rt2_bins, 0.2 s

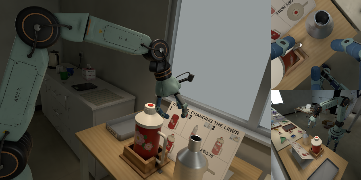R 393 -363 388, 20 -37 -91, -98 -6 -19, 63, tips 0 -46 146, 31 18 145, -31 18 145. Camera -229 -529 700, 82 46 -35, 52 -85 7

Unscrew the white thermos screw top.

0 156 154 129 152 132 116 108 128 127 128 132 130 128 124 130 128
